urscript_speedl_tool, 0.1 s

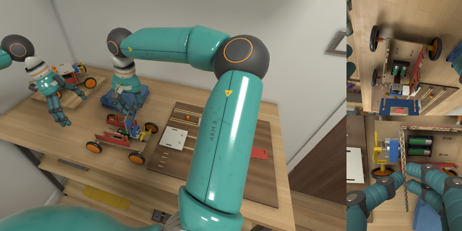R -139 433 458, -6 100 1, -98 -6 16, 0, tips 0 -8 145, 12 9 146, -12 9 146. L -346 457 484, 34 94 -3, 11 -1 99, 120, tips 0 69 145, 12 -68 146, -12 -68 146. Base. Camera 621, 2 71 71, 100 -3 0

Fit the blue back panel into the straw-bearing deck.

speedl(in_tool([0.013, 0.008, 0.011, 0.01, -0.02, 0.11]), a=5) # right
rq_move(255) # right
set_thumb([0.000, 0.000, 0.000]) # right
set_index([0.000, 0.000, 0.000]) # right
set_middle([0.000, 0.000, 0.000]) # right
speedl(in_tool([0.000, 0.000, 0.000, 0.00, 0.00, 0.00]), a=5) # left
rq_move(14) # left
set_thumb([0.000, 0.000, 0.000]) # left
set_index([0.000, 0.000, 0.000]) # left
set_middle([0.000, 0.000, 0.000]) # left
set_base([0.000, 0.000, 0.00])
